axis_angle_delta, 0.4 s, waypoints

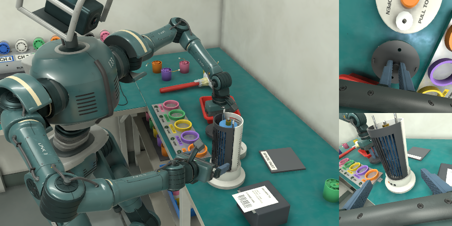R 435 125 149, 0 93 -36, 100 0 0, 110. L 297 455 42, -1 1 -100, -63 -78 0, 15. Base. Camera 867 -685 871, -50 70 -52, 82 57 -2

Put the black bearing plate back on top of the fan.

right position: 0.0 0.0 0.0
left position: -1.1 -6.1 14.3; gripper: 1.0
